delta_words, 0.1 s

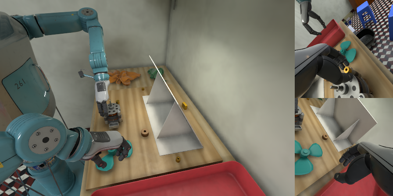R -99 381 220, 0 100 0, 82 0 57, 32, tips 15 23 124, 24 70 125, 6 70 126. L -192 433 483, 0 100 1, -28 -1 96, 21, tips 15 -29 124, 24 -65 126, 6 -64 125. Base. Camera 547, 0 60 80, 100 -1 0

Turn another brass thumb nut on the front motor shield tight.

R right 0t500500500i500500500m500500500 L left 1 ccw 15 open 1t500501500i500500500m500500500 B500500500
